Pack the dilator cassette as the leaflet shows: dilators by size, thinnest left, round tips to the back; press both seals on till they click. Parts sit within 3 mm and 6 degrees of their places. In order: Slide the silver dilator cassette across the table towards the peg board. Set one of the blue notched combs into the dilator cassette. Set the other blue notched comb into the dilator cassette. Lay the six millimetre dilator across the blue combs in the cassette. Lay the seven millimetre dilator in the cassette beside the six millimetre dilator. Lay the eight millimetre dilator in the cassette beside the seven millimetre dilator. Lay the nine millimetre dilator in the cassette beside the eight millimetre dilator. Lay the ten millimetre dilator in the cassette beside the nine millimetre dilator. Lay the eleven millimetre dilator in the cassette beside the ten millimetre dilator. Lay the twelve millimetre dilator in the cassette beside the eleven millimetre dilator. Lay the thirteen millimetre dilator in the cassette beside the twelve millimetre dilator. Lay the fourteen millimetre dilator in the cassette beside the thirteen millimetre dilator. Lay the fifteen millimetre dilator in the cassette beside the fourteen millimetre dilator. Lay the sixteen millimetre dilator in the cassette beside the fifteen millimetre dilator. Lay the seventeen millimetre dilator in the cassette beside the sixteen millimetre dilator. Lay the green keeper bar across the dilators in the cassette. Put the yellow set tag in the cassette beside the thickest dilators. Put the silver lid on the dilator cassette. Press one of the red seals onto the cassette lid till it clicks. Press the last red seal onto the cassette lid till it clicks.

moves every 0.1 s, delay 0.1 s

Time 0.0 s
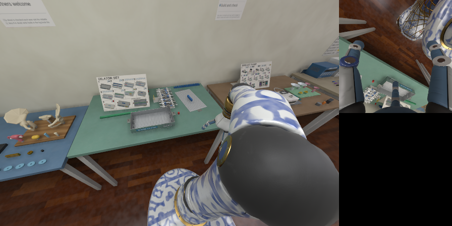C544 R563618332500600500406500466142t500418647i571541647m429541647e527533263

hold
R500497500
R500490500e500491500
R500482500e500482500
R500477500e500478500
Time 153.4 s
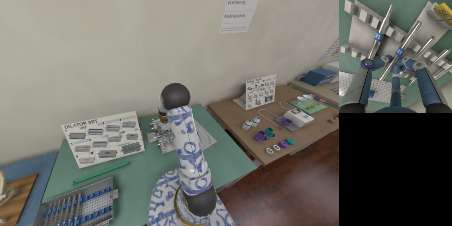C544 R494676380500600501465499594007t500483647i506506644m493506644e505555327

R478469477499491501500
R468480466499486501500
R460490458499482502500
R456496453499480502500
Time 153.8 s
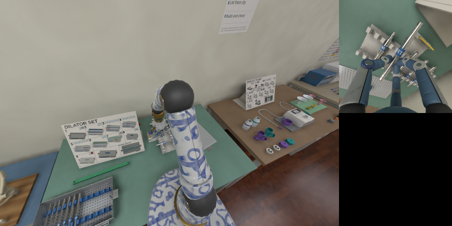C544 R483665369499600500450499587007t500484647i505507644m494507644e506547316

R456498452500480502500
R456498451500480502500
R456498452499480502500
R455499452499480502500
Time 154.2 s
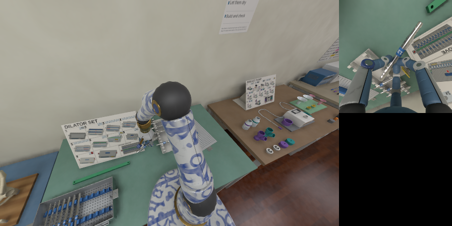C544 R464665348496600500427497568007t500484647i505507644m494507644e502543306

R455499452500480503500
R455499451500480503500
R456498451500480503500
R455498452500480503500
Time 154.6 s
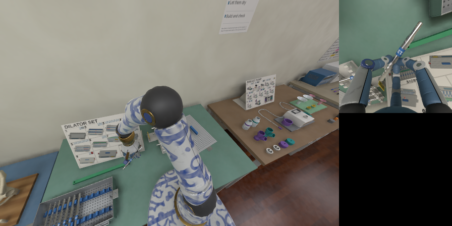C544 R444664328494600499410495544007t500484647i505507644m494507644e496543300

R455499452500480503500
R455499452500481503500
R456499452501481503500
R456498452501480503500
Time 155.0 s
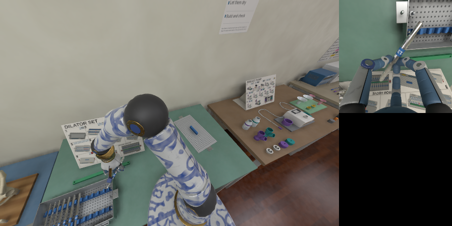C544 R425664307491600498402491516007t500484647i505507644m494507644e488545296

R456498452501480503500
R456499452501480504500
R456500452501480504500
R457502454501481503500
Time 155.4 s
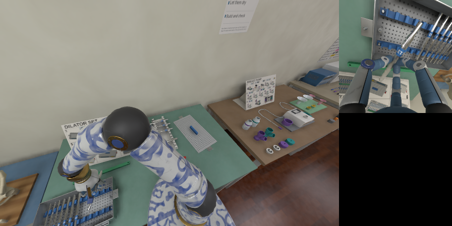C544 R405664287488599497402487486007t500484647i505507644m494507644e478550291

R464510462501485503500
R474516472501489503500
R485517484501493502500
R494514494
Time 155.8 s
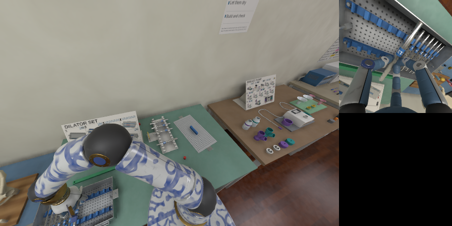C544 R392669272486599496407485466007t500484647i505507644m494507644e466559286

R499511499500499501500
R500507500
hold
hold
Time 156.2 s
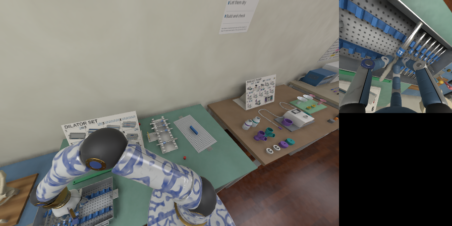C544 R390673271485599496408485464007t500484647i505507644m494507644e463562285

hold
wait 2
R500508500501500501500
R501517500502500501500
R501521500
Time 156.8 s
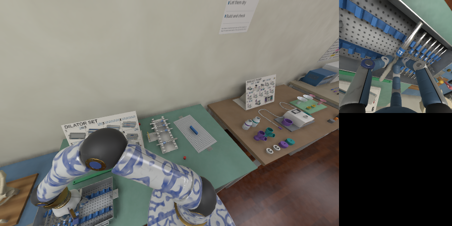C544 R390674271485599496408484464007t500484647i505507644m494507644e463562285

R500519500
R500514500500500501500
R500508500
R501503500
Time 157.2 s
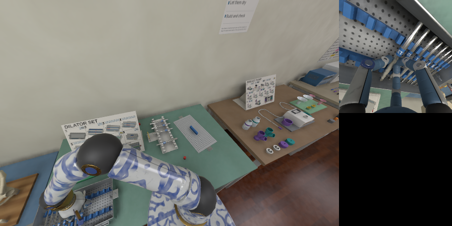C544 R390683271484599497408484464007t500484647i505507644m494507644e459566284

R501501500t500513494i491491494m509492494
R501500500t500505498i497497498m503497498
Rt500499500i501500500m499500500
Rt500499500i501501500m499501500
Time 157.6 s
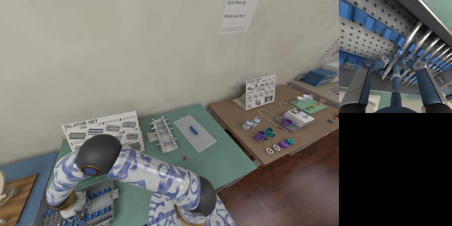C544 R391684271484599497408484464007t500484648i506507645m493507644e459566284

Rt500498500i502501500m498501500
Rt500498499
Rt500496499i504501499m496501499
R501500500t500497500i504501500m496501500
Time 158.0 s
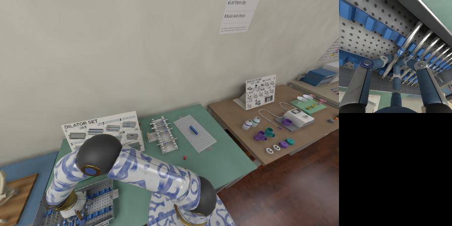C544 R391684271484599497408484464012t500481648i507509645m492509645e459566284

Rt500499500i504501500m496501500
Ri503501500m498501500
Ri502501500
R500497500i501500500m501500500
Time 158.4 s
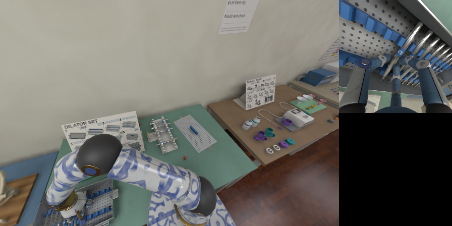C544 R391684271484599497408484464018t500479647i511510644m488510644e459566284

R500487500
R500475500i499500500
R501466501t500501500i502500502m498500502
R503463504500499500500t500502500i503500502m497500502
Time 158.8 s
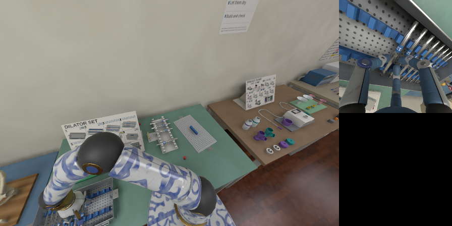C544 R391678271483599497408484464018t500479647i512510644m489510644e461563284

R509464510501496499500i504500502m496500502
R516468519502492499500
R526477531502488499500i502500501m498500501
R535486542502485498500t500500499m498500500
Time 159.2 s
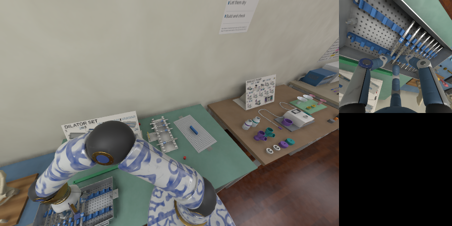C544 R395663276484599498410484459020t500481647i515510646m485510646e470555287

R540493547503482498500i501500500
R542496548503481498500m499500500
R542498548503482498500
R542498549503482498500
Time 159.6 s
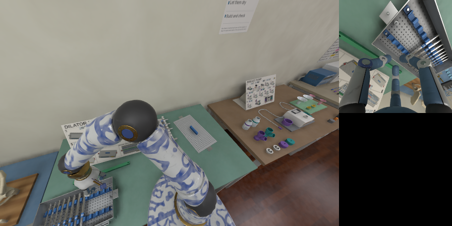C544 R411659294486599498423488437022t500481646i516510646m484510646e484548296

R541498549503481498500
R541499549503481498500
R541499549502482498500
R541498549502482498500e524497512
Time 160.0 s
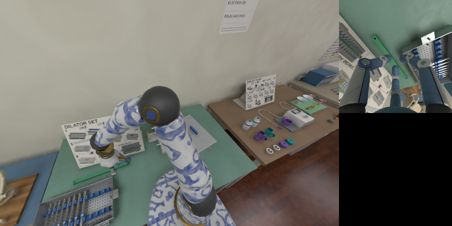C544 R429659315489599499443492418022t500481646i516510646m483510647e496544304

R541499549503482498500
R540499549503482498500
R538500550502482497500
R537501552502482497500
